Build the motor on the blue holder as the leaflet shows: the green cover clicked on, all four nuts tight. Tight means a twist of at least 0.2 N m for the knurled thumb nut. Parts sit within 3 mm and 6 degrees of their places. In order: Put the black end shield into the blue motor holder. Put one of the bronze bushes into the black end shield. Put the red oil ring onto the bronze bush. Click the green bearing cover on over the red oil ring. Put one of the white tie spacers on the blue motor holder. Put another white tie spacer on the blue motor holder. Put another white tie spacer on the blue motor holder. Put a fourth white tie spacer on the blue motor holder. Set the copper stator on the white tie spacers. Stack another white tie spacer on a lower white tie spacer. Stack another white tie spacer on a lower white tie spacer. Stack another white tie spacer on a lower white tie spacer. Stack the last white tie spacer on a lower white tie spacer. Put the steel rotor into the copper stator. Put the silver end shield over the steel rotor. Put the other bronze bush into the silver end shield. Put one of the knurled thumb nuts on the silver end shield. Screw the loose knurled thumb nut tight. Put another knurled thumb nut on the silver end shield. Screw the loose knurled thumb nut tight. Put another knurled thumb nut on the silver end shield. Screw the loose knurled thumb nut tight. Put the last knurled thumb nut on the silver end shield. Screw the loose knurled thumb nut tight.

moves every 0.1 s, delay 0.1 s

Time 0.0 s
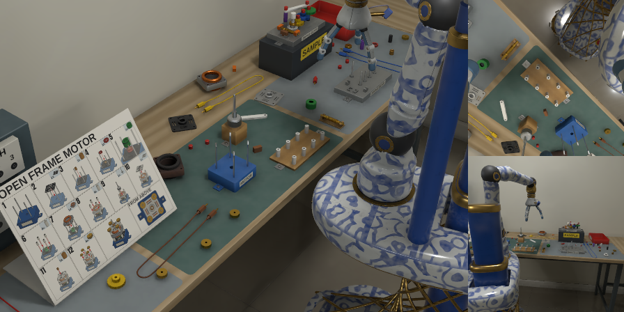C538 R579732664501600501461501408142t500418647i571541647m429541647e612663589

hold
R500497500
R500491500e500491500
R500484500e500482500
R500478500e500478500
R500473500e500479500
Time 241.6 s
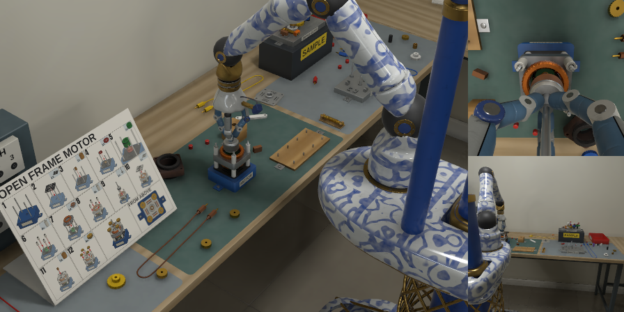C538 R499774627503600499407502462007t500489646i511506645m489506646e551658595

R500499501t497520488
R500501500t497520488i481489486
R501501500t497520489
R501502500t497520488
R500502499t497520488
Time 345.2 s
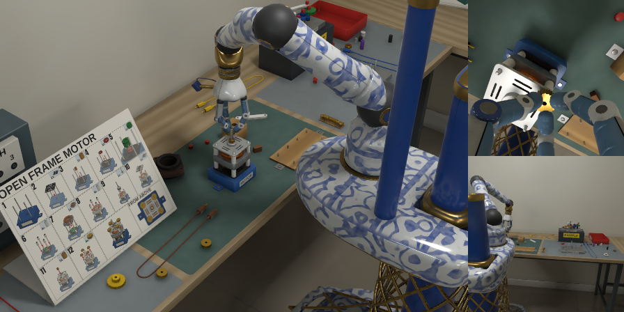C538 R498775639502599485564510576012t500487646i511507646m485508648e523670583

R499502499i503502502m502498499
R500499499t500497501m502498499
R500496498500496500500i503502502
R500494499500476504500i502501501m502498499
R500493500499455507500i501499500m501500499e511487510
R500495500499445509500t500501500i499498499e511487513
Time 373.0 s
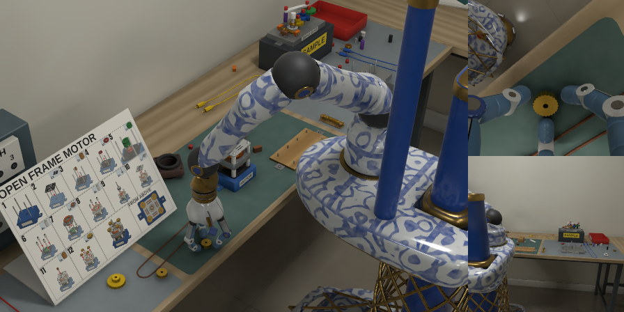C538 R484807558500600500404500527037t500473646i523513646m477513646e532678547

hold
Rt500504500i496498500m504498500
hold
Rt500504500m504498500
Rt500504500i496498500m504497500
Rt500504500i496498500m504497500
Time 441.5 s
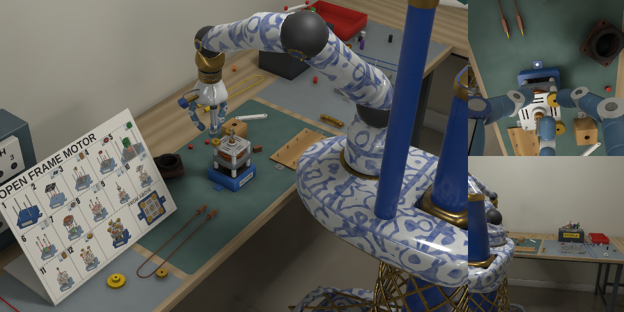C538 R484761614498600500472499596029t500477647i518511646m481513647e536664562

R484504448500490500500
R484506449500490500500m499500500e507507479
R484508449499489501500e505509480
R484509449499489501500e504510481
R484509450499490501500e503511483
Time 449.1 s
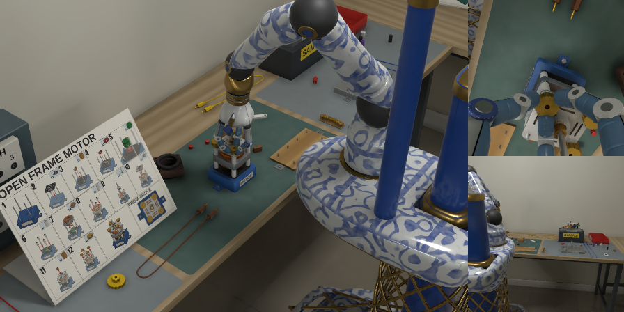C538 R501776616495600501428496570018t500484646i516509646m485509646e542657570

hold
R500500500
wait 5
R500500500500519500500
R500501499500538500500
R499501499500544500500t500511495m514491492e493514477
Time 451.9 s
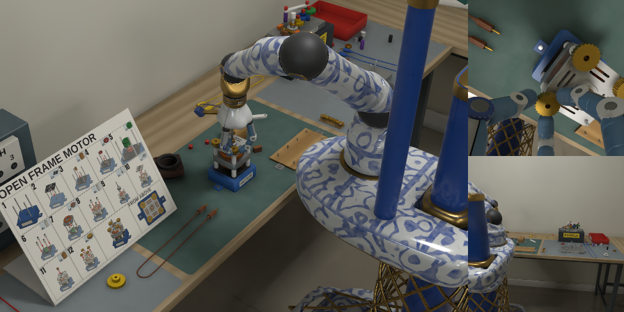C538 R501776616499600505553496585025t500480646i519510647m482510646e536670552

R500491502496500499500m499501500e498497505
Rt500498500i500501500e499499502
hold
hold
R500498499504475500500t500502500i498499500m502499500
R500497498509451500500t500504500i496498500m504497500e517486499
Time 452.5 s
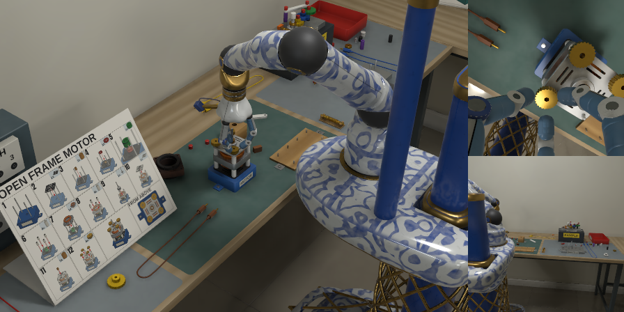C538 R501773616500600501549499587029t500478646i520511647m481511646e537667554

R501498498511443498500
R501500498511443496500t500504500i496497500m504497500
R501501499507443494500t500504500i496497500m504498500e513486510
R500500500503443492500t500502499i497498498m503498498
R500499501502443492500t500511495i485492492m515492492
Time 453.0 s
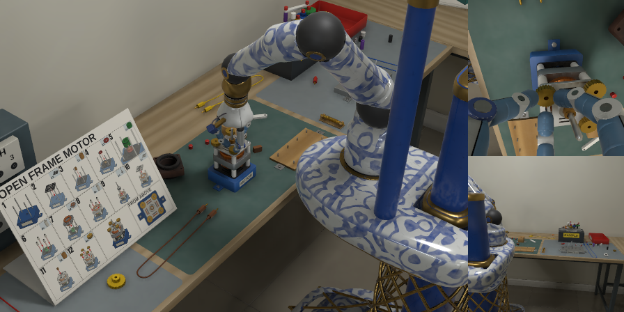C538 R501772616498599515446486583016t500484646i514508647m486508647e545659559

R500499501501443492500t500502500i497498499m503498499
R501499500501443491500t500508497i489494495m510494495e506488522
R500499500502443491500t500496503i505504504m494504504
R500500500502443492500
R500500501501443492500
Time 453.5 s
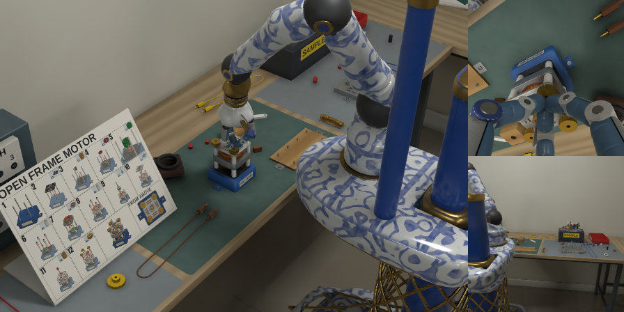C538 R501772616498599516401500489004t500488645i508505645m492504645e549652572

R500499501501443491500e504494517
R500499500502444491500
R500500500502444492500i501500500
R501500501501443492500
R500502501501443491500
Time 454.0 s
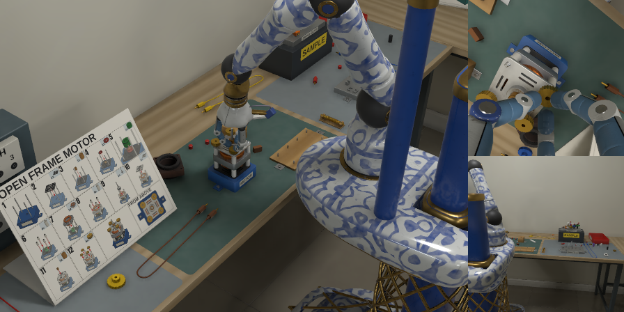C538 R501772616498599516464514408012t500486647i512507647m488507647e551649582

R500505500501451492500e497500509
R500507500500491499500e494503498
R500508499499535505500
R501507500499554508500
R501506501499558508500
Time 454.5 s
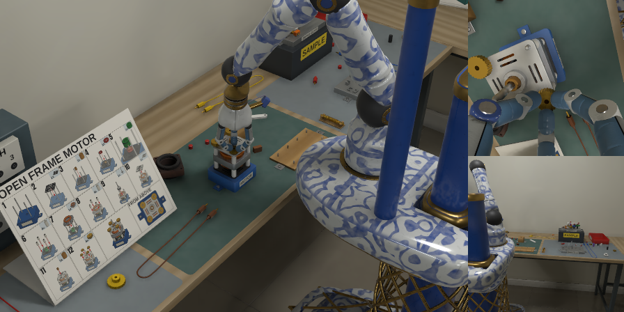C538 R501774615498599515480514403010t500486647i513506646m491506644e549650581

R501505501499559508500m495501503e492508480
R500505501499560508500i499503501m494501504e491509478
R500505501499559508500e491510478
R500505501498559508500i499504501m493501504e491511478
R500505501498559508500m492501504e491512477
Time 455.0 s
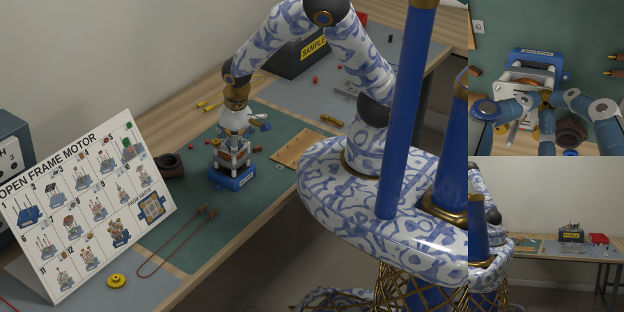C538 R501774615498599515404502473010t500486647i512506646m491507645e547653570

R500505501499559508500m492501504e491514476
R500504501499559508500i500503501m492501504e491515476
R500504501499559508500m491501504e490516475
R500504501498559508500e489518475
R500505501498558509500i500502501m490501505e490520476
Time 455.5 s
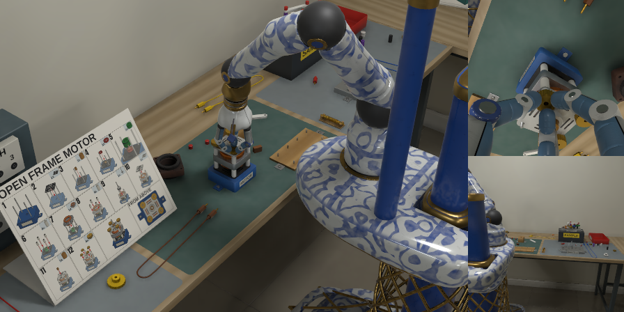C538 R501774615498599516432487573011t500486647i512508647m490507645e543661557

R501505501498559509500m489501505e491521477
R501504500498559508500i500499500m488501505e491522477
R500501500498559508500i500498499m486501506e493522478
R500498499499551508500m485501506
R500496499500511502500m485500506
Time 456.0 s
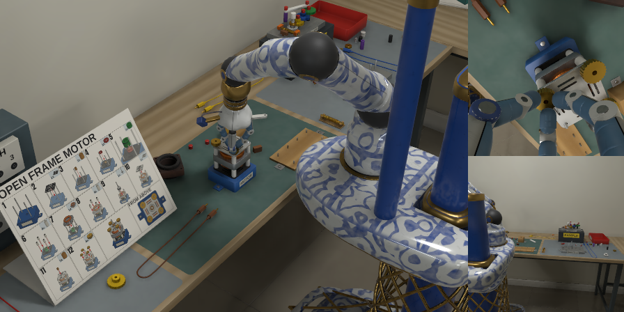C538 R501774616498599516533486593012t500485647i512508647m490508646e540671545

R500495500500468496500m491500503e506485511
R500496501501447493500m505500498e508478519
R500498500502443492500m509500496e509478522
R500499500502443492500
R500499500501442492500m504499498
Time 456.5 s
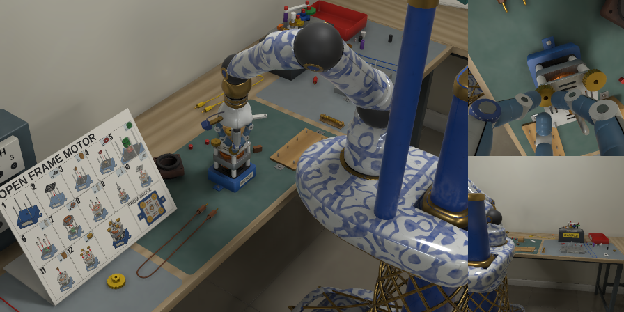C538 R501772616498599516466484593015t500485647i512508646m485508648e544661555

R500499501501442491500e506484524
R500500501502443491500
R500500500502443492500
R501499500501444492500
R501499501501444491500e505491520
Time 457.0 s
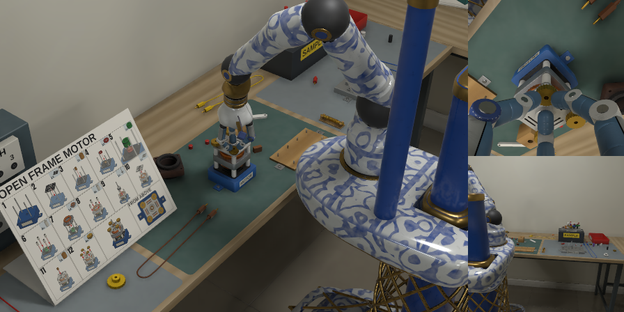C538 R501772616497599516401496511013t500485647i512508646m487507647e548653569

R500500500501443491500
R500500500501443492500
R500499501502443492500
R500499500502444492500e503496513
R500500500502444491500
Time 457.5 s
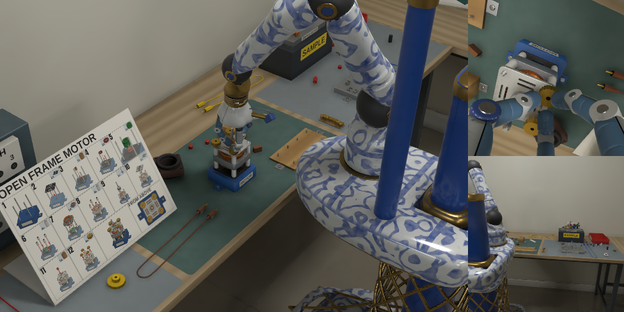C538 R501772616497599516445512417013t500485647i512508646m487507647e551649579

R500503501502444491500
R500506501501451493500
R500507500500491499500
R501507499499535505500e492506489
R501505499498554508500m501500500e492507482
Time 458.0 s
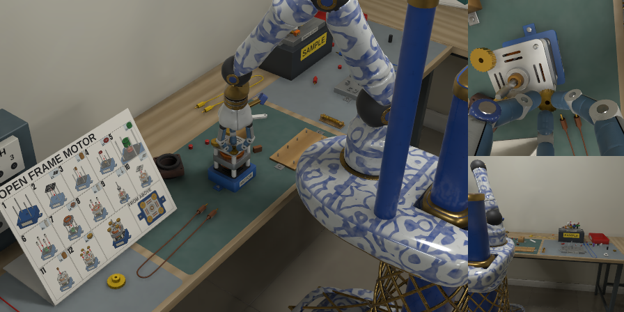C538 R501774616498599516509516402013t500485647i513508646m487507647e550649584

R500505500498558508500
R500504501499559508500
R500504501499559508500i499502501m501502501
R500504500499558509500i499502501e493509479
R500504500499558509500i499503502e492511476
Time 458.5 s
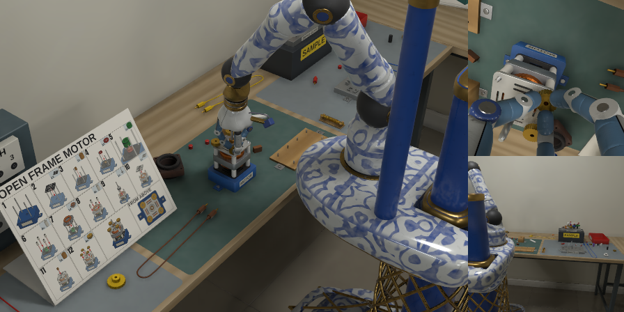C538 R501775615498599515412505453013t500486647i513506646m487507646e547653572

R500504501498559508500e491513477
R500504501498559508500e491514477
R499504501499559508500i499503501e491515476
R499504501499558508500i499504501e491517475
R500504501498559509500e491519475
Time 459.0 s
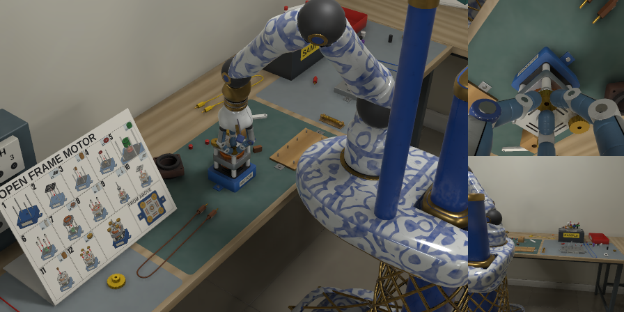C538 R501775615498599516418490556013t500486646i513506647m488508647e544660559

R500504501498558509500i498504501e491520475
R499504501499558508500
R499503500499558508500m500499501
R500500500498558509500i497504500
R500497501498555509500t500499500i497503499m499498501e495520480
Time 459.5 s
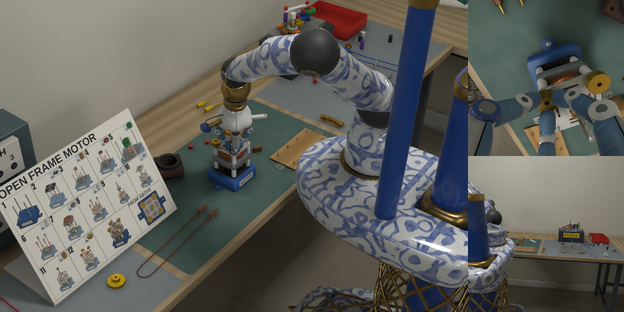C538 R501774616498599516514485598013t500486646i513508648m489509646e540670547

R499497501499534505500
R499499499500513502500i501498499
R500500500i502497499
Ri502497500m500500499
R500499500500496500500
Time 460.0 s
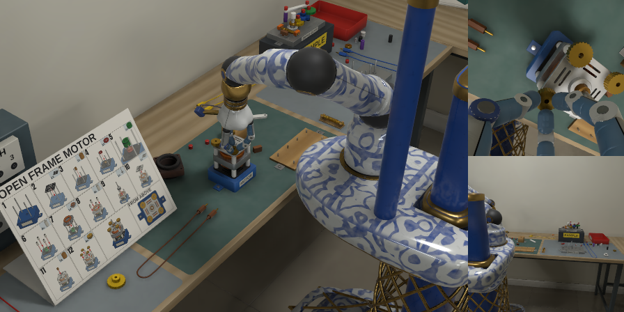C538 R501774616498599516553488584013t500485646i512509646m487507647e539674543

R500496500500476496500t500501500
R500494501501454493500
R500496501502444492500
R500498501502443492500e508479521
R500499500501443492500
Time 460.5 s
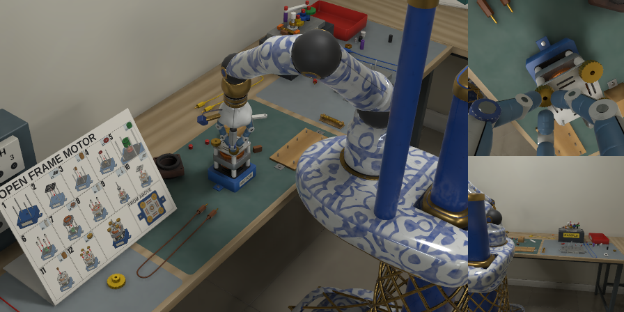C538 R501772616498599516487484598013t500486646i513507647m488507646e543664552

R500500500501443492500
R501500501502443492500e507485523
R500499500502443492500
R500499500501443491500
R500500501501443491500
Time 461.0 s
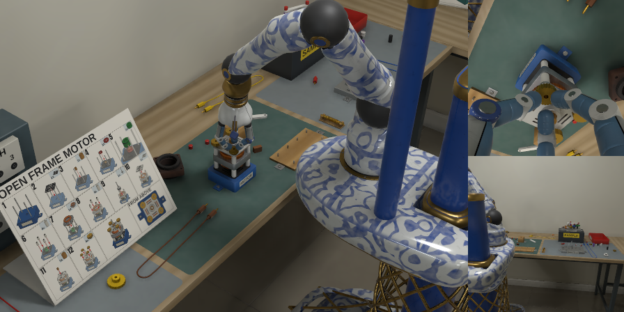C538 R501772616498599515405493532013t500486646i513507647m488507646e547655566

R500500501502444492500e505491520
R500499500502443492500
R501499499501443491500
R500500501501443491500
R500500501502444492500e503496515
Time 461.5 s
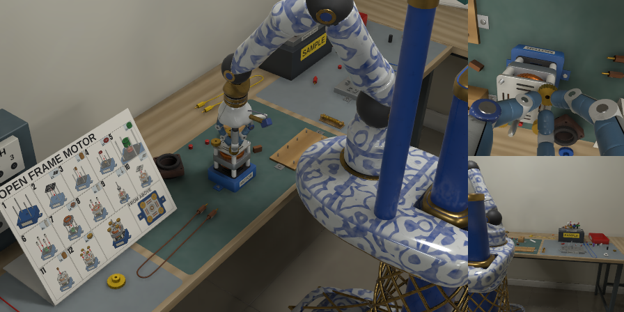C538 R501772616498599515421508439013t500486646i513507647m488507646e550651575

R500500500502444492500
R501502500501443491500
R500505501501451492500
R500507500500492499500e494503499
R500508499499535505500e492506487
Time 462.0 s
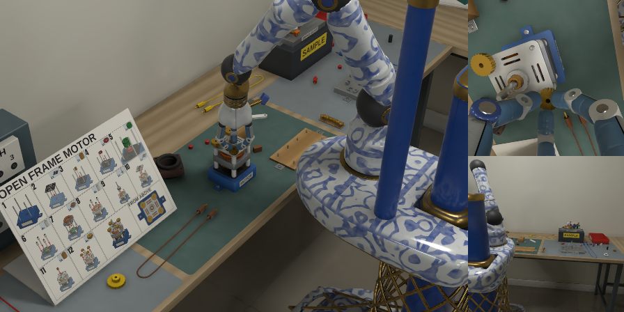C538 R501773616498599516514516402013t500486646i513507647m488507646e550649584

R501506500499554508500m499501501e492507484
R501505501499558509500i499501500e493507482
R500504501499559509500i499503500m496501503e493508481
R499504500499559508500m495501504e492509480
R499504501498559508500i498504501m495501504e491510479
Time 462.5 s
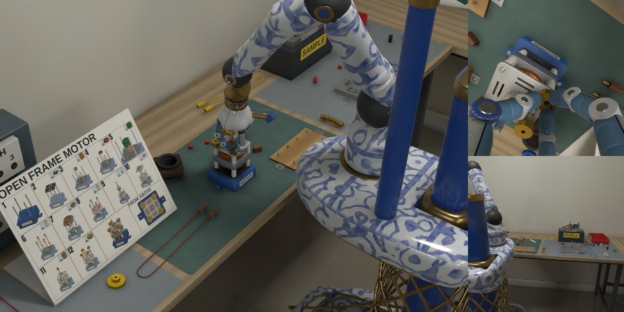C538 R501774615497599516424508435011t500486646i514505646m490507645e548652574

R499504501498558508500m494502504e491511478
R500504501499558508500i498504501e491513477
R499504501499559508500i498504501m493503504e491514476
R499504501499560508500i498504501e491516475
R500504501499559508500m492503504e491518475
